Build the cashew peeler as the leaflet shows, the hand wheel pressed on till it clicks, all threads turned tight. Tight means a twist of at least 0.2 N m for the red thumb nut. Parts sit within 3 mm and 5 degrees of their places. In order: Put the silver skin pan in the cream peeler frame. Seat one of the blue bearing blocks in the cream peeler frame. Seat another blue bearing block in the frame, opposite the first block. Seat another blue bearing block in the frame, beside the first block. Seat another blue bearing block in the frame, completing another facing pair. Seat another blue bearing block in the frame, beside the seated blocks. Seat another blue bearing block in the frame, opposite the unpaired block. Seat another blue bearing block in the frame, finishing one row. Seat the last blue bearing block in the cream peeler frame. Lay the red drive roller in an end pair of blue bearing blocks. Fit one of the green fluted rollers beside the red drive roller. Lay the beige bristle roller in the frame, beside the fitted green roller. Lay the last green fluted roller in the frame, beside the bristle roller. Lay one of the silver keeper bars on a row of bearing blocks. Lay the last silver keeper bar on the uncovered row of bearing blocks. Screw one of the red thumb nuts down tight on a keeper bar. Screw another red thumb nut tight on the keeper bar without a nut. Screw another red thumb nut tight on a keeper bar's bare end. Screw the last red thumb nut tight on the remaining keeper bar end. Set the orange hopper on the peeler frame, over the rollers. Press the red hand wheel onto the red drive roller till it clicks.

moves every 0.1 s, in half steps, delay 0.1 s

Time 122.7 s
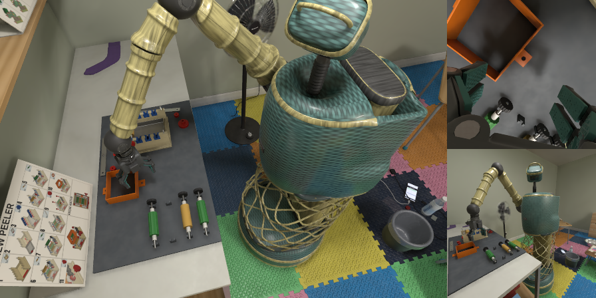C553 R406724382500600500574500567103e467576432

R532520417499434498500
R532520417499434498500
R532520417500434500500
R532518417498436501500
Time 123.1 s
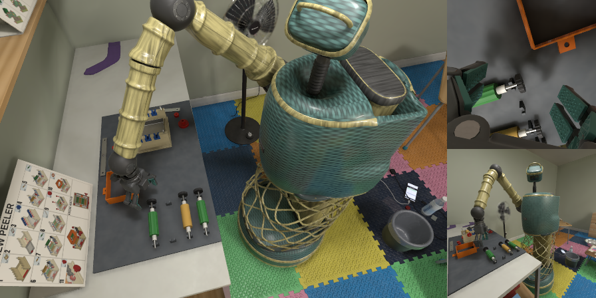C553 R413729364500600500532500595103e462582428

R531518421497440500500
R527518432499448498500e476534481
R519514448500462500500e482528484
R514508463498476501500
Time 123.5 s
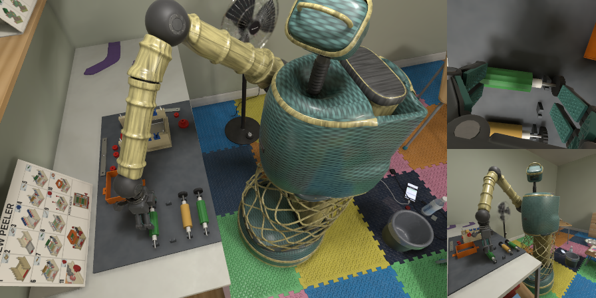C553 R420733347500600500486500599103e458589421

R509504480
hold
R500500500500500500500
hold
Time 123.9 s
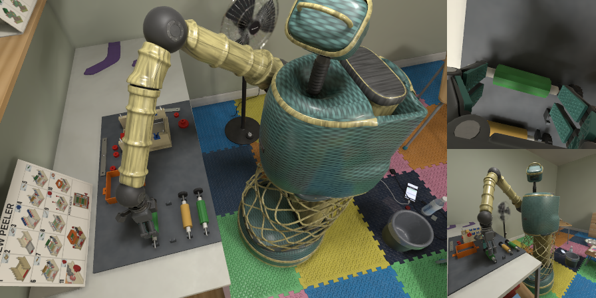C553 R422735341500600500475500597103e457591419

R500502500
R498512501
R498520501
R500522500
R500518500
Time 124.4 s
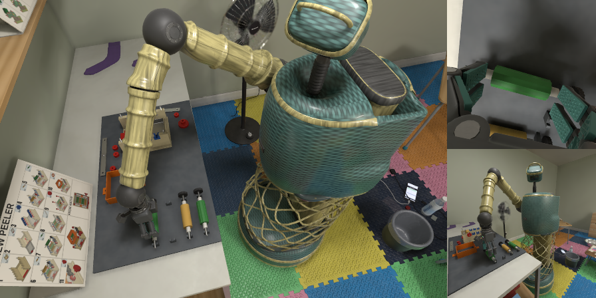C553 R422737342500600500475500597103e456593418

hold
R500502500
hold
hold
